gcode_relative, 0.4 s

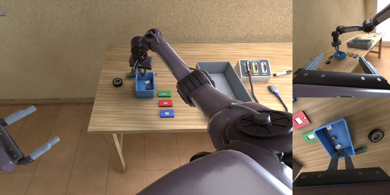R 652 -458 126, 19 -24 -95, 79 62 0, 19. L 488 32 302, 16 -99 -7, -95 -13 -29, 110. Camera 117 -49 697, 51 -41 -76, -63 -78 0

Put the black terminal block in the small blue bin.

T1 G91 G1 X0.0 Y0.0 Z0.0 A0.0 B0.0 C0.0 S0.0
T2 G91 G1 X-0.4 Y0.0 Z-33.4
